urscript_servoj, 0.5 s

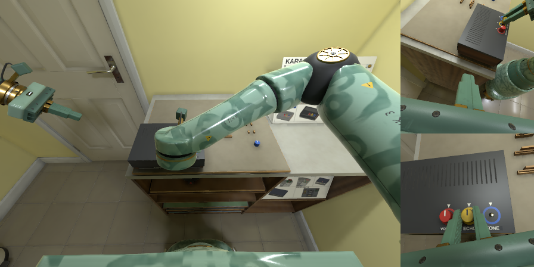R joints 104 1 -108 115 -155 98 81, 416 64 969, 56 10 -82, 18 -98 0, 21. L joints 70 74 -56 79 -87 103 -108, 487 404 1050, 13 -70 -71, -98 -18 0, 0. Torso joints 327. Base. Head -1 50. Camera 147 -1 1359, 65 -1 -76, -1 -100 0
servoj([1.8193, 0.0172, -1.8830, 1.9995, -2.7020, 1.7032, 1.4177]) # right
rq_move(207) # right
servoj([1.2237, 1.2845, -0.9741, 1.3827, -1.5213, 1.7959, -1.8884]) # left
rq_move(255) # left
set_torso([0.327])
set_base([0.000, 0.000, 0.0000])
set_head([-0.0106, 0.8692])

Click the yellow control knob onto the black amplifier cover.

servoj([1.8527, -0.0090, -1.9444, 1.9919, -2.6703, 1.6316, 1.4952]) # right
rq_move(255) # right
servoj([1.2257, 1.2846, -0.9737, 1.3824, -1.5223, 1.7982, -1.8884]) # left
set_head([-0.0131, 0.8697])
